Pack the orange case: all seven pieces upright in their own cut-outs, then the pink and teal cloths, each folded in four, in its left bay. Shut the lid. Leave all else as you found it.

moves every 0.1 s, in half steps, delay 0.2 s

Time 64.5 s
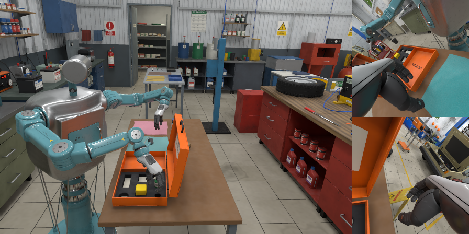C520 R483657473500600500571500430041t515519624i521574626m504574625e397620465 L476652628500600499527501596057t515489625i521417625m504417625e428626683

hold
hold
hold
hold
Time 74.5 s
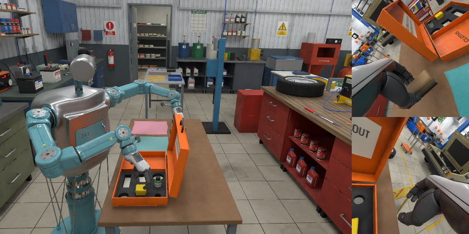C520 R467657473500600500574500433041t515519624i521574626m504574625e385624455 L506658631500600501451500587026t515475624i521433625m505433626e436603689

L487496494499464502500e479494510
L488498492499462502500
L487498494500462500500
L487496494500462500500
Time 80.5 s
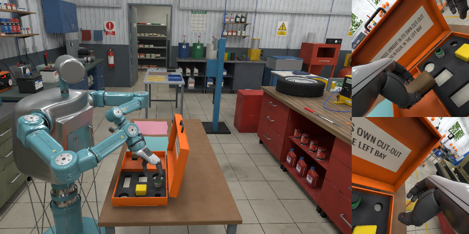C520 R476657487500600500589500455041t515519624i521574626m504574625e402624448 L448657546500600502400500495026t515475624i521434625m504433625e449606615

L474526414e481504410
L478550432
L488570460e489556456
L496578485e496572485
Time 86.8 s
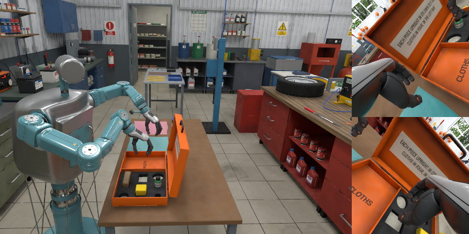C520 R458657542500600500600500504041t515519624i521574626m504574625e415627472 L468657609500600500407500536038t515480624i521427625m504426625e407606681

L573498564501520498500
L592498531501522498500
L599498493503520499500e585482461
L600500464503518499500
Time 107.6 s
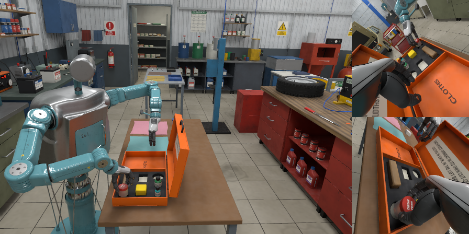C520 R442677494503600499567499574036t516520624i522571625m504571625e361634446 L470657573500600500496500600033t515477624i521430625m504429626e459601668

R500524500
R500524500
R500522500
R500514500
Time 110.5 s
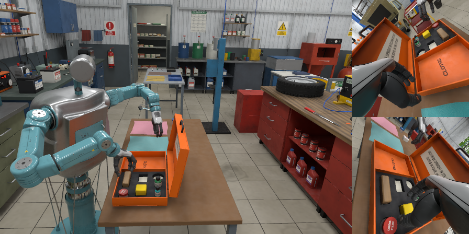C520 R443660504502600499566499575051t515514624i521580625m504580625e370628446 L474657604500600500454500589033t515477624i521430625m504429626e431611690

R509492583502498501500 L555500572502464501500
R508492563 L581500541502474501500
R507496543502500501500 L599500507501484498500
R503498521 L606500480501492498500
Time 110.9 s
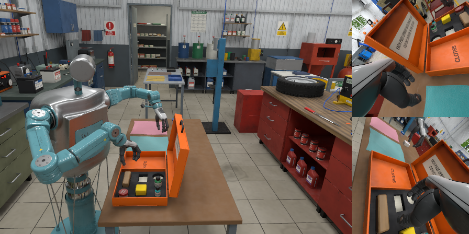C520 R446657523501600499565500576051t515514624i521580625m504580625e384629454 L481657622500600499432500573033t515477624i521430625m504429626e418615694

L606500466
L604498457
R501500498 L602498456
L601500458
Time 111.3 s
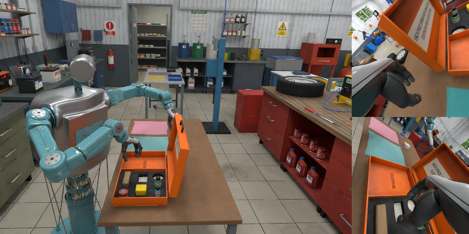C520 R446657529500600500565500576051t515514624i521580625m504580625e388629457 L503657620499600500427500568033t515477624i521430625m504429626e435609688

L595500460e573472439
L575500469
L553498478
L525500488
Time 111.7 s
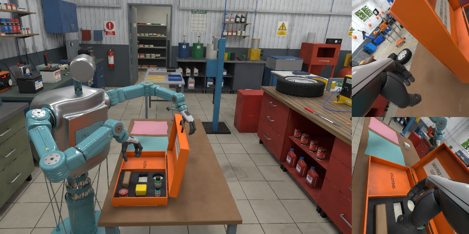C520 R447657529500600500565500576051t515514624i521580625m504580625e388629456 L524657612499600500427499568033t515477624i521430625m504429626e453603676

L509500494
hold
L500500500
hold
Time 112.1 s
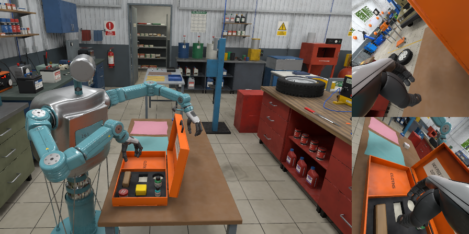C520 R446657529500600500565500576051t515514624i521580625m504580625e388629456 L531657609500600500427500568033t515477624i521430625m504429626e458602670

L500500500500498500500
B500501501
B500504506
B501511516
L501500503 B501519527
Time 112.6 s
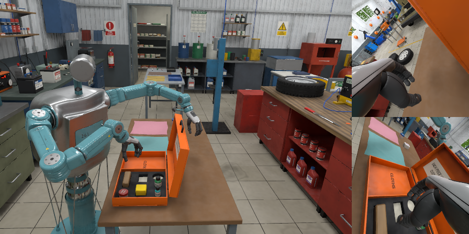C520 R447657529500600500565500576051t515514624i521580625m504580625e388629457 L531657609500600500426500567033t515477624i521430625m504429626e457602670

B501526538
B501533548
B501538557
R501500503 B501543563
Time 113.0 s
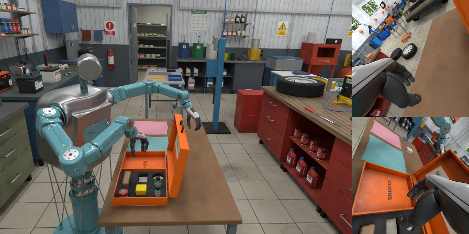C520 R457657550500600500556500583051t515514624i521580625m504580625e407629472 L531657640500600500419500558033t515477624i521430625m504429626e451602692

B501547569
B500550573
B500551575
B500551576
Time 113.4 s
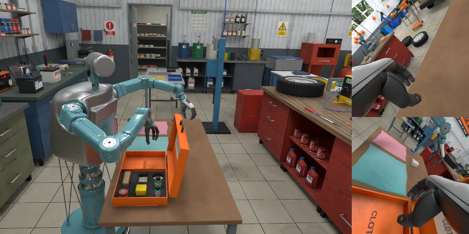C520 R469657585500600500540500592051t515514624i521580625m504580625e430629494 L525657687500600500409500542033t515477624i521430625m504429626e439602719

B500551575
B500549572
B500546568
B501541562
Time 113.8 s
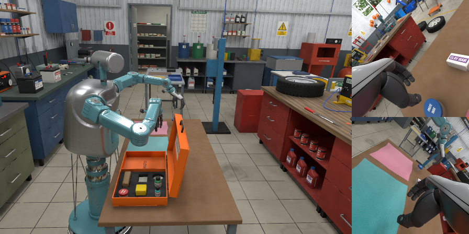C520 R473657638500600500515500599051t515514624i521580625m504580625e462629546 L501657751500600500402500517033t515477624i521430625m504429626e406602763

B501536554
B501530545
B501524535
B501517524
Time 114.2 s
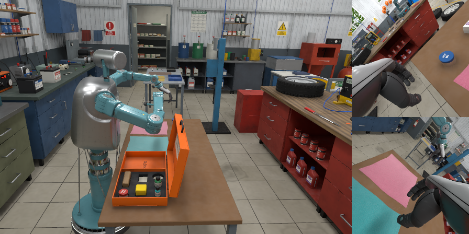C520 R469657669500600500499500600051t515514624i521580625m504580625e472629573 L479657785500600500400500502033t515477624i521430625m504429626e386602781

B501509513
hold
hold
hold
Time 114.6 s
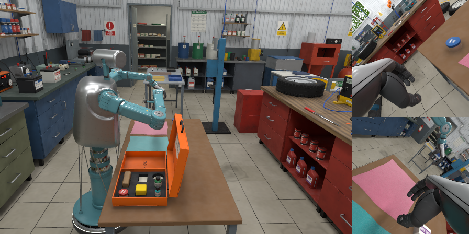C520 R466657682500600500493500600051t515514624i521580625m504580625e475629589 L468657798500600500400500495033t515477624i521430625m504429626e373602789

hold
hold
hold
hold
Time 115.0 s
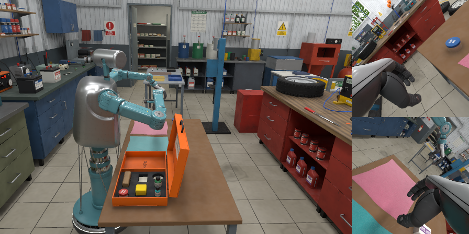C520 R466657682500600500493500600051t515514624i521580625m504580625e475629589 L469657798500600500400500495033t515477624i521430625m504429626e374602789

R514500505t500495500i500505500m500505500 L510500485t500505500i500495500m500495499
R531500511t500490500i500510500m500510500 L520500467t500510500i500489500m500490499
R554500517t500491500 L535500444t500515500i500484500m500485500
R571500524 L547500428t500518500i500483500m500483500
R585500529 L554500413t501517500i500484500m500483500
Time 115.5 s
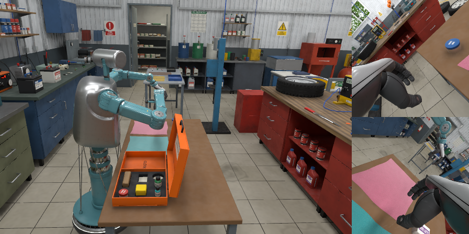C520 R469657683500600500493500600059t515510625i521584626m504584625e476628590 L471657795500600500400500495041t515481624i521425625m504425625e375601789

R591500530 L556500410m500489500e561482486
R592500531 L557500408e567478480
R591500530 L556500410
R587500528501498498500 L555502409t500501500
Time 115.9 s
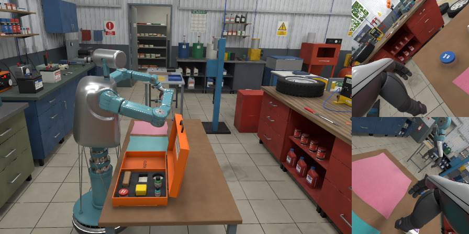C520 R486657688500600500492500600070t515504625i521589625m504589625e477627597 L481657778500600500400500495080t515500624i521405625m504405625e386599787

R581500526 L556502410
R561500520498500499500 L555500412
R541498514 L551498418500502500500e565492462
R520498506 L538498437e549490468
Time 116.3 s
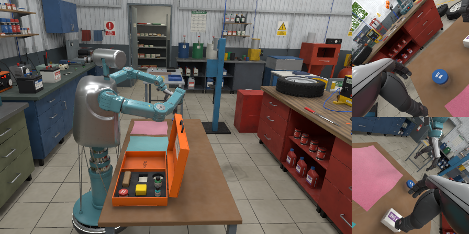C520 R504657694499600500491500600070t515504624i521589625m504589625e477623609 L493657758500600500400500495084t515503624i521404625m504404625e401596781

R508500503 L526500458e533494476
L513500477
hold
hold
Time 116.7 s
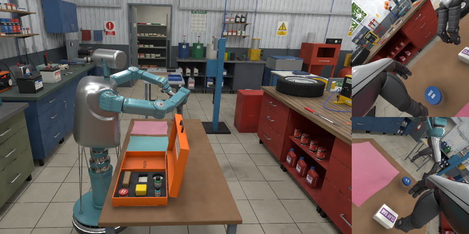C520 R510657696499600500492500600070t515504624i521589625m504589625e477621614 L502657744499600500400499496084t515503624i521404625m504404625e412595774

hold
R500514500t500502500i500498500m500497500 L502512501t500497500i500504500m500503500
R498530499t500505500i500495500m500495500 L502528501i500502500m500501500
R498552499 L500550500t500489501i499507501m500504500
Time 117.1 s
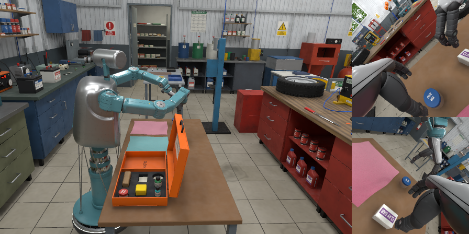C520 R510657696500600500492500600070t515504624i521589625m504589625e477621614 L502657743500600500400500496084t515503624i521404625m504404625e413595774

R499566497t500503500i500499500m500499500 L500564500t500497500i500502500m500503500
R499576497t500510500i500494500m500497500 L500572500t500492501i500507501m500504500
R498578499t500502500i500498500m500499500 L500574500t500502500i500499500m500501500e508532496
R498574499t500509500i500493500m500496500 L499570502e509528494
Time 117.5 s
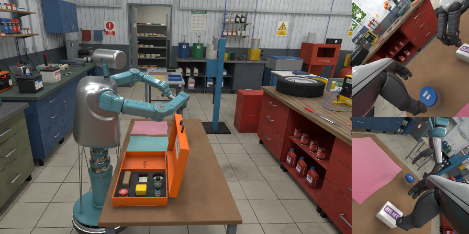C520 R510667696500600500492500600062t515509625i521585625m504585625e476626613 L502666743500600500400500496072t515496625i521409626m504407625e414600773

R500566500t500496500i500502500m500501500 L501564503e510528492
R500552500m500501500 L500550500t500502499
R500538500 L500536500
R500520500 L500518500
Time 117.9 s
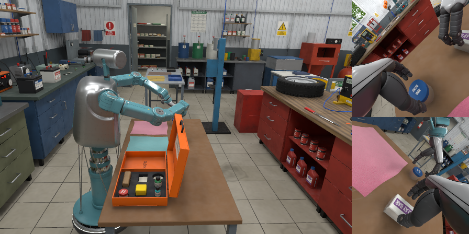C520 R509682695500600500492500600052t515515625i521580626m504583625e473633614 L502681744500600500400500496073t515497625i521409626m504409625e416606772

R500506500
R500500500
hold
L500500500
Rt500505500i500495500m500495500 Lt500494500i500503499m500505500
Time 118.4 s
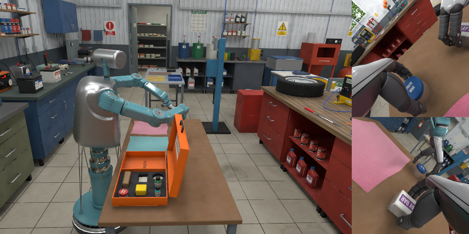C520 R509687695500600500492500600059t515510625i521584625m504584625e472635615 L502686744500600500400500496074t515498624i521409626m504408625e417609771

hold
Rm500495500 Lt500494500i500504500m500505500
Rt500504500i500495500m500495500 Lt500495500i500506500m500505500
Rt500504500i500495500m500495500 Lt500495500i500506500m500505500
Rt500504500i500495500m500495500 Lt500495500i500505500m500505500
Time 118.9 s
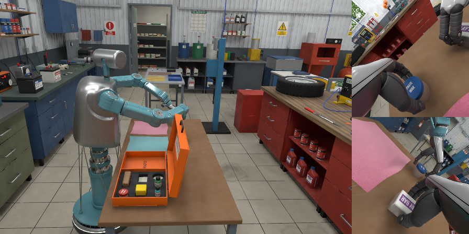C520 R509687695500600500492500600049t515515625i521579626m504579625e472635615 L502686744500600500400500496063t516492624i521413625m504414625e417609771

Rt500504500i500494500m500495500 Lt500496500i500505500m500505500
Rt500500499i500495500m500495500 Lt500496500i500505500m500505500
Rt500501500i500499500m500499500 Lt499500500i500501500m500501500
Rt501510498i500495498m500498499 Lt500491500i500505500m500502500
Rt501521496i500490497m500496498 Lt501481498i500510499m500505499
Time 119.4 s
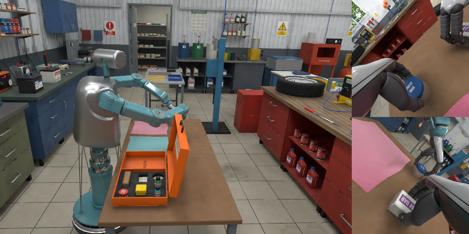C520 R509687695500600500492500600042t515517625i521573626m504574625e472635615 L502686744500600500400500496054t516488624i521419625m504419625e417609771

Rt502526494i500486497m500493498 Lt502475496i500515498m500507498
R500490500t501523495 L500490500m500508498
R500472500t502523495i499484497m500492498e508484491 L500474500t501475495i499516498m500510498
R500444500i499484496m500491498e514472490 L500446500
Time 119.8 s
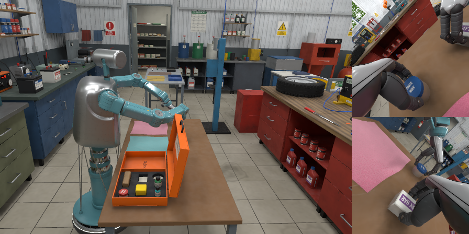C520 R509687695500600500492500600039t515519624i521573625m504573625e472636615 L502686744500600500400500496051t516485624i521420625m504419625e417609771

R500418500e515462488 L500420500
R495402494e516460480 L494406491
R484400482500502500500e518462464 L482406476500502500500
R469418460500508500500 L467424456500506500500
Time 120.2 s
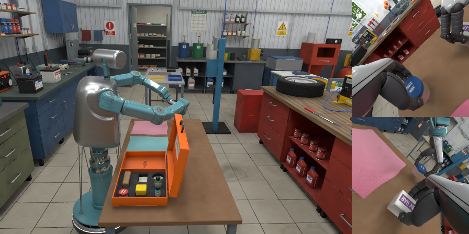C520 R509674695500600500492500600038t515519624i521572625m504573625e474630613 L502673743500600500400500496050t515485624i521420625m503420625e416604773

R449450436500514500500 L451454433500510500500
R436478420502516501500 L439480420500512500500e491482503
R430490414501518503500 L436492413499512502500e494484501
R429492413499518502500 L436494413499512502500e505486493
